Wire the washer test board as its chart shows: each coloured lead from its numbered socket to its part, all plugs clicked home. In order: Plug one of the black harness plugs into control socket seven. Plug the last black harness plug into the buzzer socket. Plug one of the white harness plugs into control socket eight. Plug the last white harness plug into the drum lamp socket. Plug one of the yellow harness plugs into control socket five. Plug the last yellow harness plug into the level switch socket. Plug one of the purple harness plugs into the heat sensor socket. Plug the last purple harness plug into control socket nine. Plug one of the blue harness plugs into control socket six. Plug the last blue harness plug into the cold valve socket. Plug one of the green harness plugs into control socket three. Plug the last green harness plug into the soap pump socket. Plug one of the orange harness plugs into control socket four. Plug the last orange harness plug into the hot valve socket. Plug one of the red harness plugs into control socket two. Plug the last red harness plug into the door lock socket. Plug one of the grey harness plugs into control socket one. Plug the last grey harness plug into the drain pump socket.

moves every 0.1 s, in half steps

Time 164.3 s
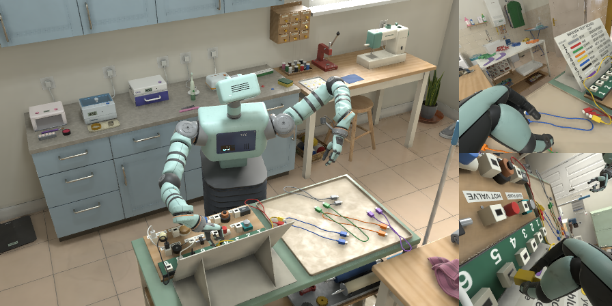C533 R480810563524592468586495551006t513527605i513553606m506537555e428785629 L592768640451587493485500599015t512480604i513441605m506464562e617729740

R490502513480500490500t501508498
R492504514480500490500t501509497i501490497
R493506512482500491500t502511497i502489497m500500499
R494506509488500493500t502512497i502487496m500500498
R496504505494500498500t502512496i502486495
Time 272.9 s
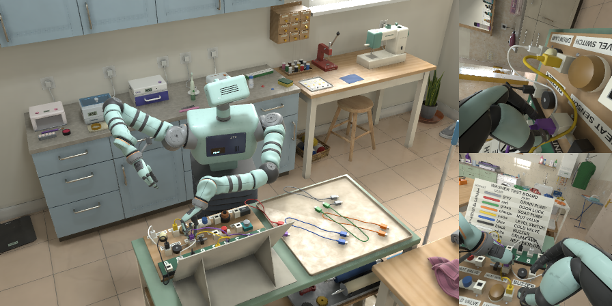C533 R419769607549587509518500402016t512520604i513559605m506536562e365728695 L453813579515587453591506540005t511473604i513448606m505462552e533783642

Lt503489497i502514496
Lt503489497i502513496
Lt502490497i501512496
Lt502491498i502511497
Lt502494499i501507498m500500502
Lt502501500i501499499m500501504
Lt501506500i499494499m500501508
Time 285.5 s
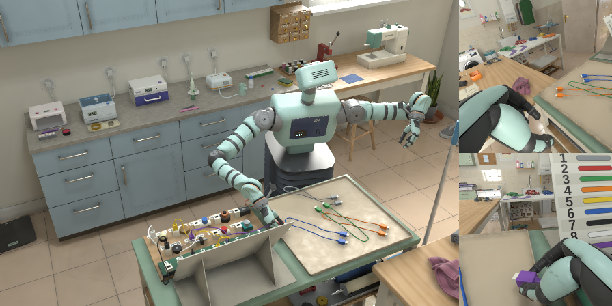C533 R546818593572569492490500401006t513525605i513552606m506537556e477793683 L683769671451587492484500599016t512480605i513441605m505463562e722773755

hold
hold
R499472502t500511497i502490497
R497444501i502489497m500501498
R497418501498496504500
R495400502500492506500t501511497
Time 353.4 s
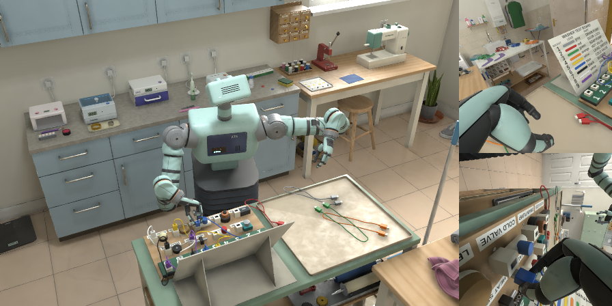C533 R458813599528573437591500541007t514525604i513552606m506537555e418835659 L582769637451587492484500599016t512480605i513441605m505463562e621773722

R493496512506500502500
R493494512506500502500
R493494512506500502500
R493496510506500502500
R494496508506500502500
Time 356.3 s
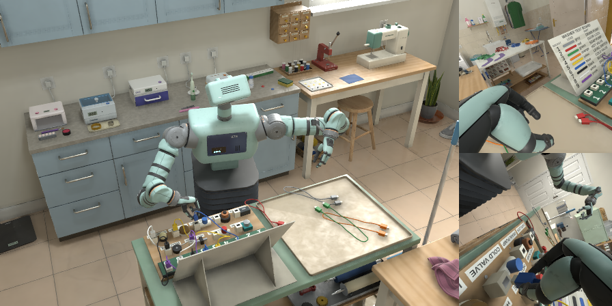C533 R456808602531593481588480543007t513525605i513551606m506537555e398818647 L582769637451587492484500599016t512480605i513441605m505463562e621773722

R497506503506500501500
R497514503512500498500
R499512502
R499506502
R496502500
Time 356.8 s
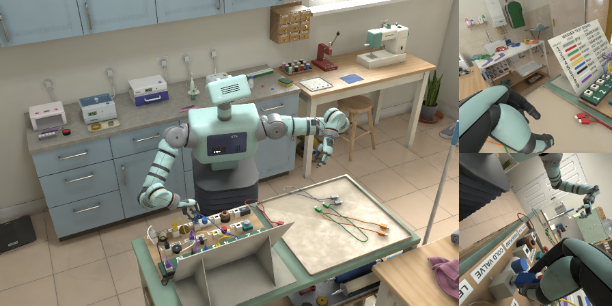C533 R455810603532594486588477542007t513525605i513551606m506537555e398819648 L582769637451587492484500599016t512480605i513441605m505463562e621773722

hold
R496498498499500502500
R496498498498500506500e508496492
R502498501494498515500
R510498502489498521500
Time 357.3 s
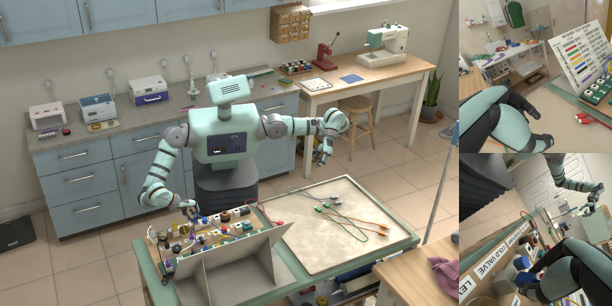C533 R455811602528595485588480542007t513525605i513552606m506537555e398817646 L582769637451587492484500599016t512480605i513441605m505463562e621773722

R508498501490498518500
R504498502494498508500
R500500504491500501500
R497500507487500494500
R493502510482500490500t500507498i501492498
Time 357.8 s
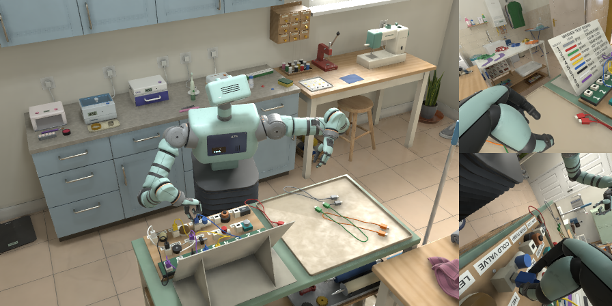C533 R456811602520595475589493545007t513525605i513552606m506537555e399818646 L582769637451587492484500599016t512480605i513441605m505463562e621773722

R493504512480500491500t500508497i501491497m500500499
R494506513482500492500t501510497i502489497
R495504511483500493500t502511497i502488496m500500498e520534524
R495502507491500496500t502512497i502487496
R497502503t502513496i502486495
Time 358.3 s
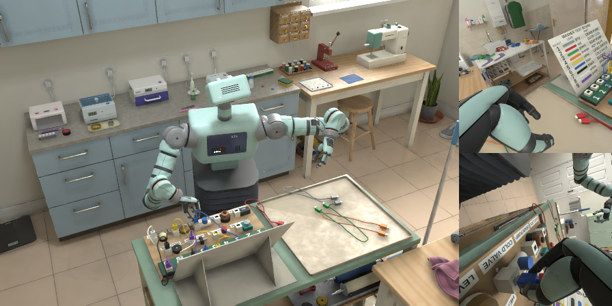C533 R455812604526588461589494545006t512526604i513551606m506537554e402826652 L582769638451587492484500599016t512480605i513441605m505463562e621773722

hold
Rm500500499
R497500501501500498500t503516495i503483493
R497506501501500492500t504526489i505473487m500500501
R497510503501498487500t505533484i507467481m500500501
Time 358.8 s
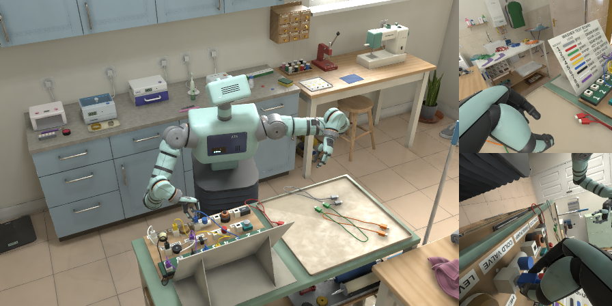C533 R455812604529588461589491546005t512526604i513551605m506537553e403827653 L582769637451587492484500599016t512480605i513441605m505463562e621773722

R495510502501498492500t506533484
R496510498m500500499
hold
R498510499
R499512502
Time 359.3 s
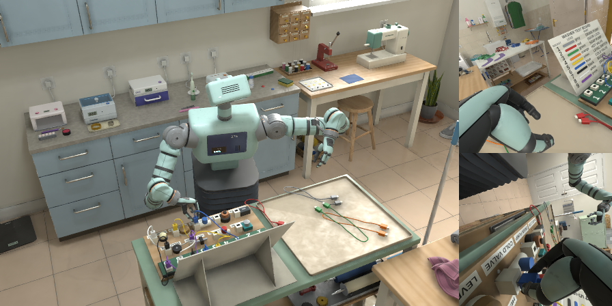C533 R455813605532587462588488546004t511527604i513551605m506537553e403828655 L582769638451587492484500599016t512480605i513441605m505463562e621773722

R500514500
R501514498
R502516496
R501516494
R499512493
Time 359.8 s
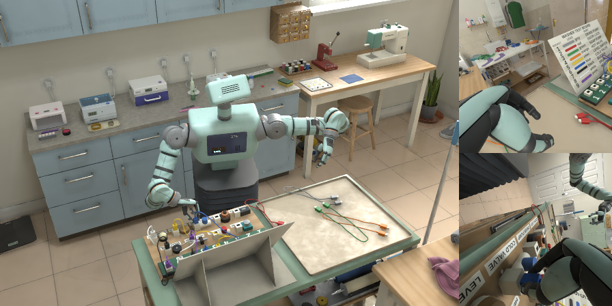C533 R455815604532587462588488546004t512527604i513551605m506537553e404829656 L582769638451587492484500599016t512480605i513441605m505463562e621773722

R495508496
R494510498
R494510498
R496510498
R496510498
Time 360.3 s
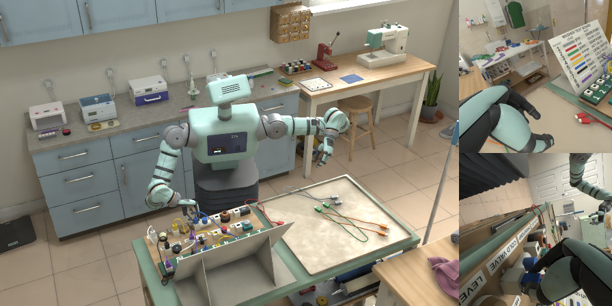C533 R455815605532587462588488546004t511528604i513551606m506537553e404829656 L583769638451587491484500599016t512480605i513441605m505463562e621773722

R497510497
hold
hold
R498504499t503517494i503481493
R499498502t501500500i500499500
Rt500499500i500501500
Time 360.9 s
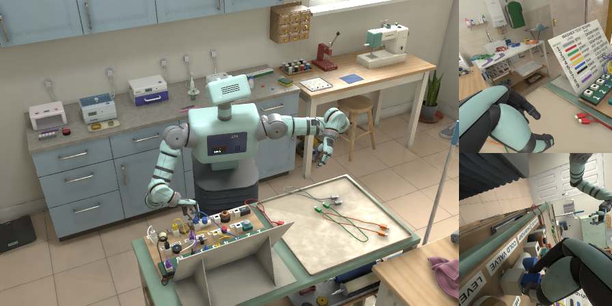C533 R455815605532587462588488546005t510527604i513552606m506537553e403829656 L582769637451587492484500599016t512480605i513441605m505463562e621773722

R499498502499502502500t500499500i500501500
R504486500498506514500t500499500i500501500
R510474498496510524500t500498500i500502500e494468467
R507480499497508516500t501493500i500506499m500500503e499478476
Rt502493500i500505499m500499504
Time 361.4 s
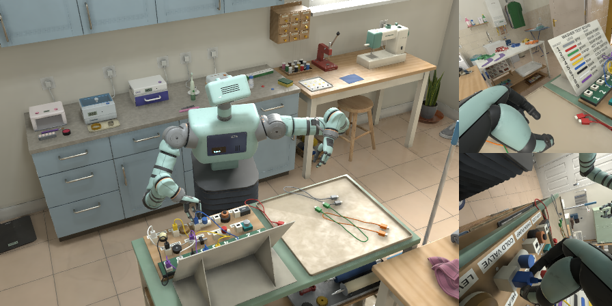C533 R456812604519589459591500541012t511522604i513556606m506537553e402824652 L582769637451587492484500599016t512480605i513441605m505463562e621773722

Rt502496500m500500505
R497498501500500500500t501504500i500496500m499500507
hold
Ri500495500
Rt500504500i500495500m500500502
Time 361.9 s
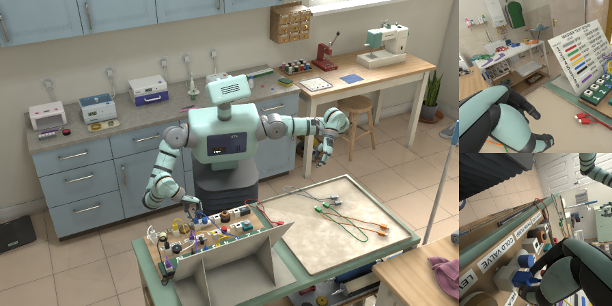C533 R456812604518589459591500541011t512523604i513555605m505537561e402824651 L582769637451587492484500599016t512480605i513441605m505463562e621773722

Rt500504500i500495500
Rt500499500i500495500
Rt501502500i501496499
Rt501509498i502490497m500500499
Rt502516495i503485494m500500497
Rt502517494i503483493
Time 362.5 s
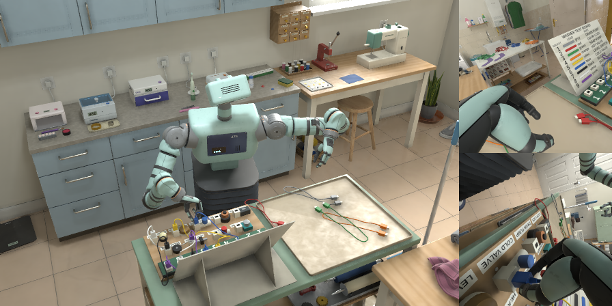C533 R456812604519589459591500541006t513524604i513551605m505536561e402824651 L582769637451587492484500599016t512480605i513441605m505463562e621773722

Rm500500497
Rm500500497
hold
Rt501516495m500500497
hold
Rt501515496i501485495m500500498
Rt501512497i501488496m500500498
R499496502t501511497i501490496m500501498
R499494502t501510498i501490497
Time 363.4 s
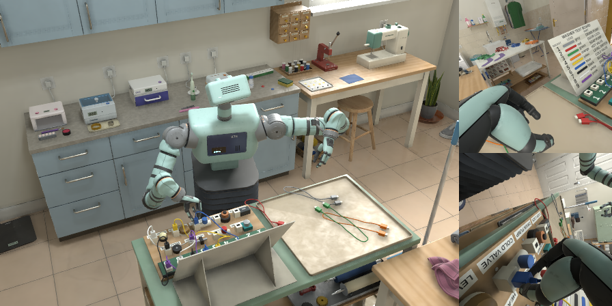C533 R456812604518589459591500541006t513525604i514550605m505537554e402824651 L582769637451587492484500599016t512480605i513441605m505463562e621773722

R499492502t501509498i501491497
Rt500508498i501492498
hold
Ri501493498m500500501
Rt500507498
Rt500506499i501495499
Rt500502500i500498500
Rt500499500i500501500m500500499
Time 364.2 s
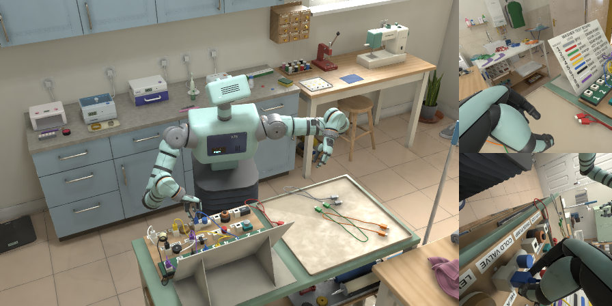C533 R456812604519589459591500541008t513524605i513551606m505538554e402824651 L582769637451587492484500599016t512480605i513441605m505463562e621773722

hold
Rt500498499i500502499
Rt500498500i499503500
R497498501t500495500i499507500m500500501
Ri500507500m500498503
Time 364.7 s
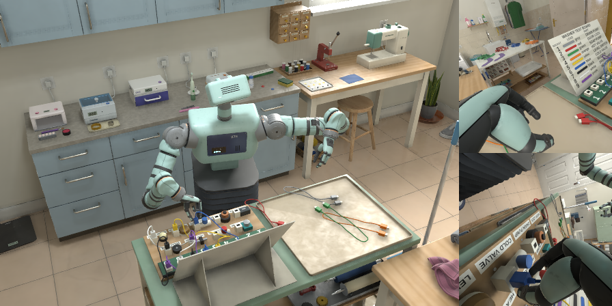C533 R456811604519589459591500541012t513521605i513554606m505537553e402824651 L582769637451587492484500599016t512480605i513441605m505463562e621773722

Rt500499500i500504500m500499506
hold
Rm500500505
Rm500500502
R498492504m500500502 L496498500500502500500
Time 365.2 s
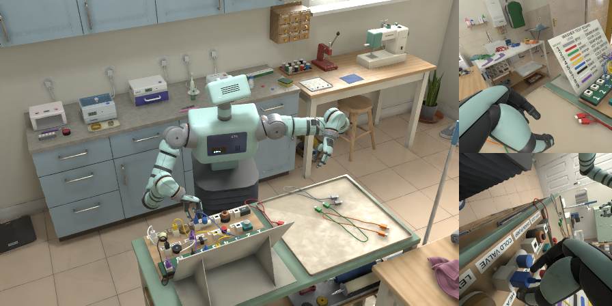C533 R456811604519589459591500541016t513519605i513559606m505536560e402824651 L582769637451587492484500599016t512480605i513441605m505463562e621773722

R493474512500502500500m500500503 L484500491499510506500
R487450520504506502500 L470502478498520510500
R479428524509518504500m500501501e453440473 L451506462497530516500
R473416521515530504500e445422470 L435508448499538522500e496508424
R473426512520538504500e447418475 L423512436501542524500e487530392
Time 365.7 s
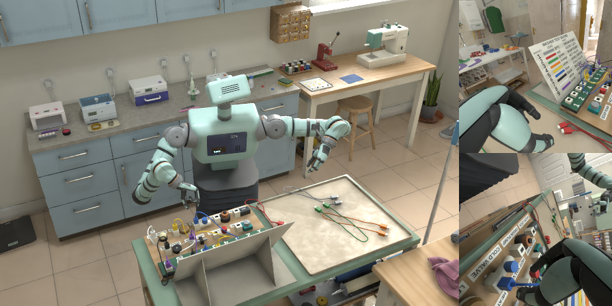C533 R452797609511592463596500528016t513519605i513559606m506536562e391811646 L572771629440580504506500600016t512480605i513441605m505463562e621773711

R474444504524544504500e453426482 L413514428502544525500e472548368
R475456498525546502500e460436492 L406514425504546526500
R471462496526548500500e462444501 L404514424505546524500
R468466497526546496500 L408512430506544522500
R468470499525546493500 L415510440509538519500
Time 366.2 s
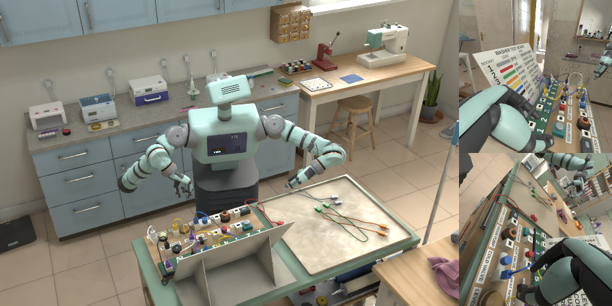C533 R445786609497598482599501489016t513519605i513559606m506537562e379793644 L550774612432566533544500590016t512480605i513441605m505463562e607784676

R468474499525546493500 L433508454507530514500
R468476499523546492500e470468520 L451506468504522511500
R468476499522546490500e473476523 L474502484502512505500
R468478499521546487500e471478527
R467478501519548486500e472482529
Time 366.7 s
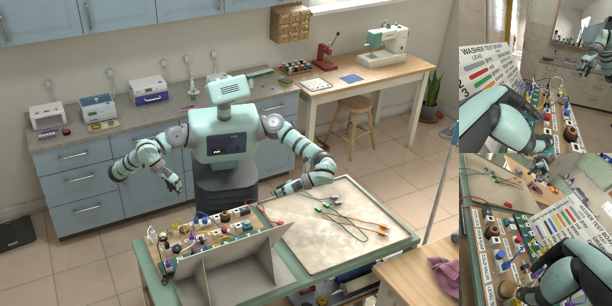C533 R435780608505600507583500444016t513519605i513559606m506537562e370783651 L537776602436557551563500578016t512480605i513441605m505463562e596784662

R465478500520548485500e474484530
R463478499519546482500e475486533
R465478500515546480500e476490535
R465478500513546480500e478492536
R467476501511546479500e481496535
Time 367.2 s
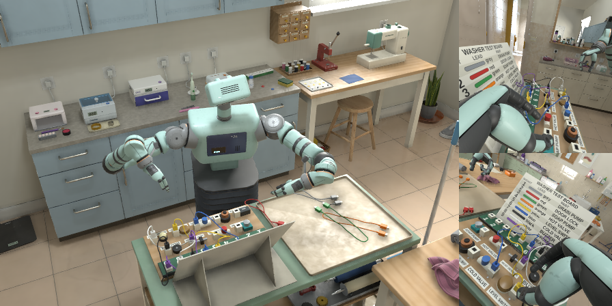C533 R427774608526595516553500415016t513519605i513559606m506537562e362780662 L537776602436557551562501578016t512480605i513441605m505463562e596784662

R470476504509544480500e485500530
R472476503508540482500
R480480502506530485500
R484486502503522488500
R492492503501512494500
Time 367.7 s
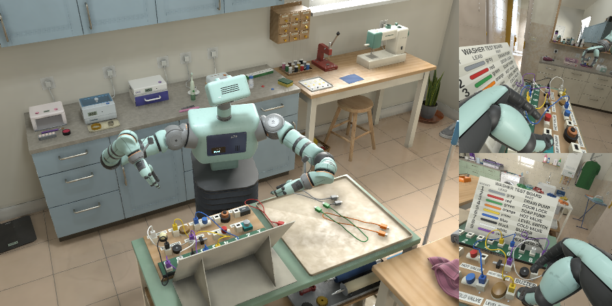C533 R420769608549587509518501402016t513519605i513559606m506537562e358780669 L537776602435557551562501578016t512480605i513441605m505463562e596784662

hold
hold
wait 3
R502496505
hold
hold
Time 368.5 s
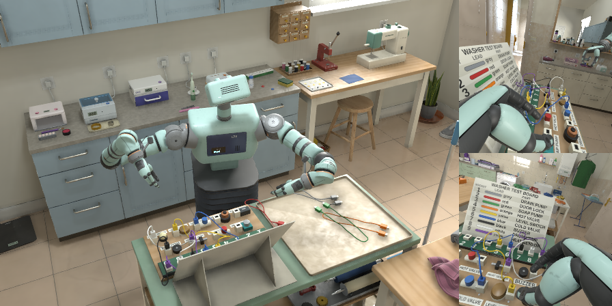C533 R420768608549587509517500401016t513519605i513559606m506537562e358780670 L537776602436557551562501578016t512480605i513441605m505463562e596784662

hold
B499502499
B497508497
B494516493
B490525489
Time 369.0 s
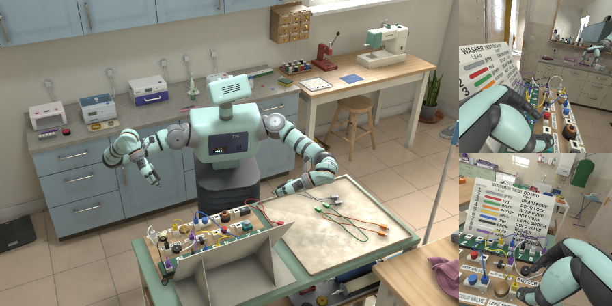C533 R422769611550586508515501401016t513519605i513559606m506537562e361780673 L539776604437557552564500577016t512480605i513441605m505463562e598784663

B486533486
B484540483
B481547481
B479553478
B478557476
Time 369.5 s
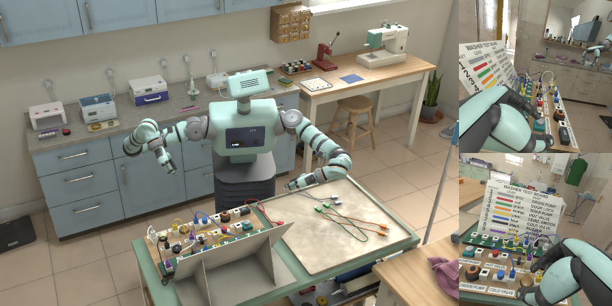C533 R435769628550587505509500400016t513519605i513559606m506537562e379780694 L552776613440557556568500573016t512480605i513441605m505463562e615784668

B477560475
B475563474
B475564473
B476563474
B476562474
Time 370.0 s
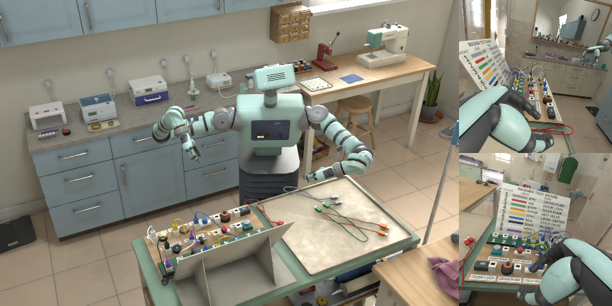C533 R460768654550587499498500400016t513519605i513559606m506537562e408780723 L575776626446557562576501565016t512480605i513441605m505463562e641784673

B477559475
B478555477
B480550480
B483544482
B486537484
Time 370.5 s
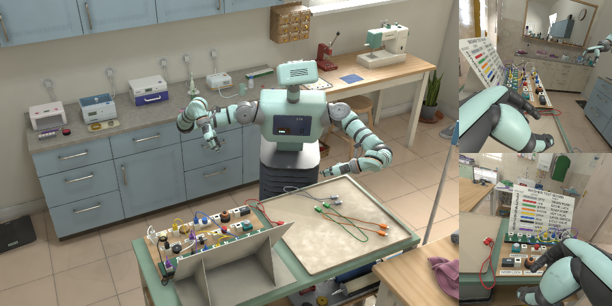C533 R479768669549587495490500400016t513519605i513559606m506537562e435780744 L591776633451557566581501559016t512480605i513441605m505463562e662784675

B488529488
B491521491
B495512495
hold
L494498501
